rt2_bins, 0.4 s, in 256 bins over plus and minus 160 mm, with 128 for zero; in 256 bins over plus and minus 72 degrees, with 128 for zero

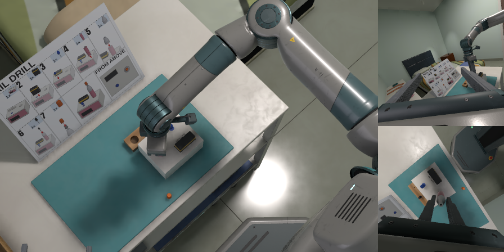R 556 39 156, 0 0 -100, -67 74 0, 35. L 489 414 388, 70 -71 -7, -70 -68 -21, 128. Camera 178 327 1721, 22 -23 -95, -72 -70 1

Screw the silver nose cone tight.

0 128 127 128 128 128 128 255 128 128 128 128 128 128 0
